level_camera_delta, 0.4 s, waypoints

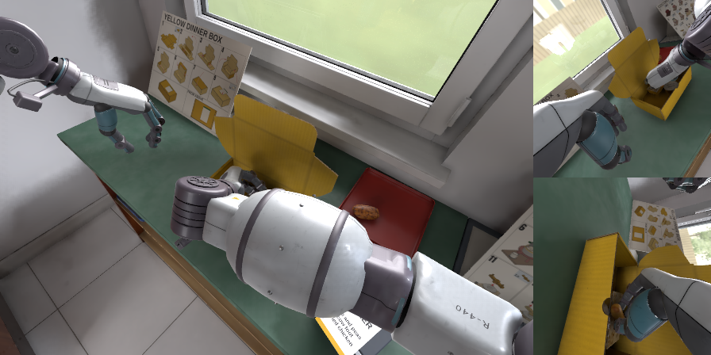R 14 518 371, 68 71 18, -29 4 96, 14, tips 22 41 153, 30 77 155, 5 74 153. L -270 403 438, 0 100 0, -85 0 -53, 30, tips 21 -33 153, 30 -83 155, 6 -83 155. Base. Camera 1347, 4 76 65, 100 -6 0

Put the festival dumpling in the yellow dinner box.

R501502500500500500486t501509497i500492498m500499499 L500500500t500500500i500500500m500500500 B500500500
